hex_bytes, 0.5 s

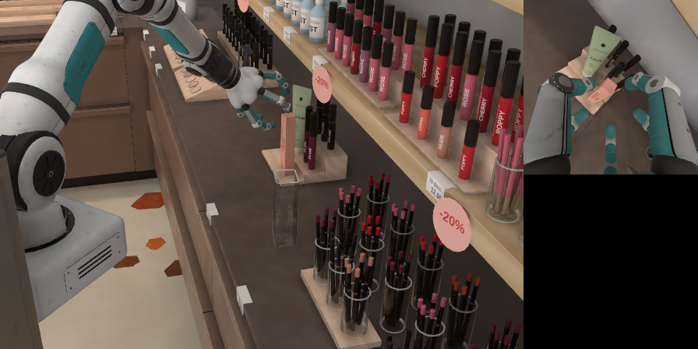R 35 659 1544, 66 64 39, 32 23 -92, 78, tips 0 -47 147, 45 -14 147, 28 38 147, -28 38 147, -45 -14 147. Camera 874, 1 48 88, 100 -1 0

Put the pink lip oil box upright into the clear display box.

7E37E29A28008008008568008107FF7F180B8007F67F17FC80A7F17FC80F80B800
